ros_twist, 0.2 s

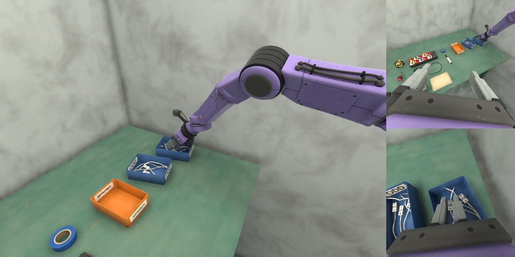R 488 -751 51, 55 -41 -73, -61 -79 -1, 16. L 488 5 402, 40 -75 -52, -92 -36 -19, 94. Camera 516 -58 540, -16 -85 -51, -98 18 0

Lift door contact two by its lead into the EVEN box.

right_twist: {linear: {x: -0.023, y: 0.011, z: 0.018}, angular: {x: 0.00, y: 0.00, z: 0.00}}
right_gripper: {position: 0.016}
left_twist: {linear: {x: 0.000, y: 0.000, z: 0.000}, angular: {x: 0.00, y: 0.00, z: 0.00}}
left_gripper: {position: 0.094}
